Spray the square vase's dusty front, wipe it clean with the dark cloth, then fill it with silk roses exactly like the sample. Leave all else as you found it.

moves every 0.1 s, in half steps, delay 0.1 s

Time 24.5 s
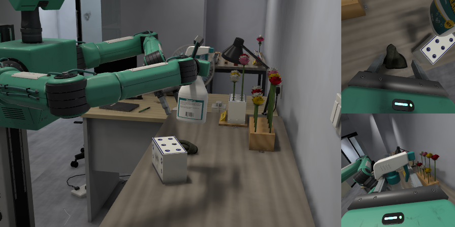C518 R528561608529503596595510471056e437568499 L505615637540587471442500419080e469560744

R548574514499514494500e526556532 Le503512497
R545586512498512496500e524564533
R541586510498512496508e519568534 Le501492498
R535594511498512496500e517574535
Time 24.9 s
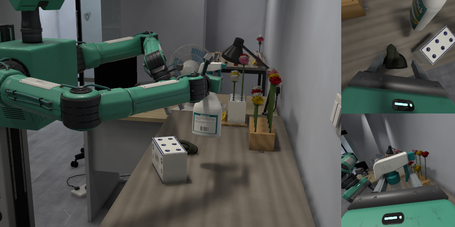C518 R541581612540501592592505460057e442581506 L505616637540587471442500419080e469561745

R531588510499512494500e510574535
R519574505500508497500e507562529
R506556502e500542518
R497538500e500528513
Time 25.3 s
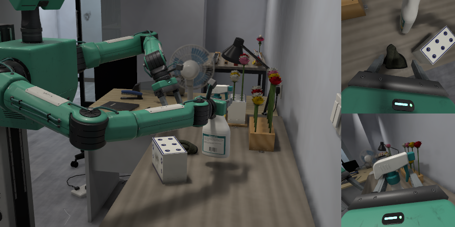C518 R546597613545500589589503455057e443595512 L505616637540587471442500419080e469560745

R494526501e502516510
R496518499e501514508
R496516499e501514508
R496506499e501508506
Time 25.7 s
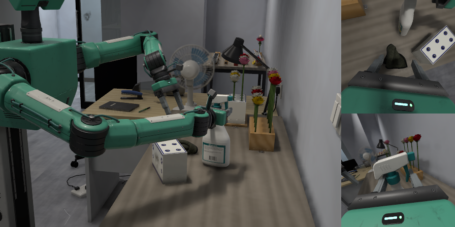C518 R546603613545501589589503455057e442598513 L505615637540587471442500419080e469560745

R496506499500500497533e503502505
R496508499e505504507
R496512499e501510506
R498510499
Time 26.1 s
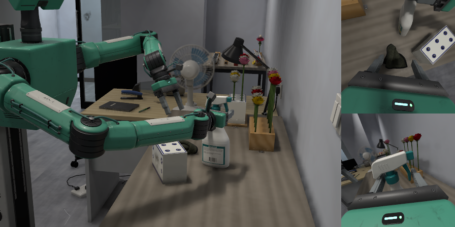C518 R546605613545500589589502455090e442599513 L505615637540587471442500419080e469561744

R498508499
hold
R496500499
hold
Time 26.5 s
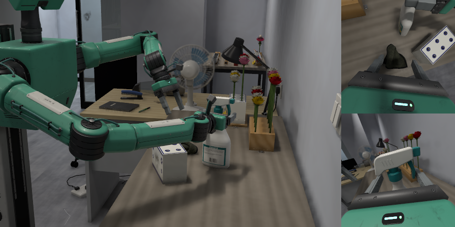C518 R546606613545500589589502455090e442600513 L505615637540587471442500419080e469561744

hold
hold
hold
R497496497
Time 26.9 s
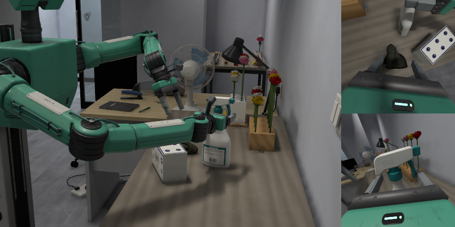C518 R546607613545500589589502455090e442600513 L505615637540587471442500419080e469561744

hold
R497496497
hold
hold
